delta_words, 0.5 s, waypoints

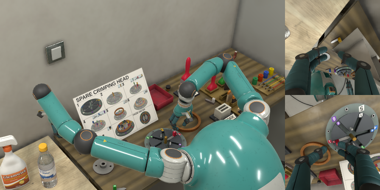R 199 1273 1369, -4 99 13, -92 1 -40, 26, tips 0 -22 146, 12 21 146, -12 21 147. L -312 1229 1272, 32 95 2, 20 -9 98, 27, tips 0 23 145, 12 -21 147, -12 -21 147. Base. Camera 2172, 1 63 78, 100 -2 0

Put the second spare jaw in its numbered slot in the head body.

R right 19 up 8 away 2 tipnear 1 ccw 39 tipright 1t500499500i500500500m500500500 L right 27 down 68 away 40 tipnear 2 ccw 4 tipright 2 open 1t500500501i500500500m500500500 B500500500
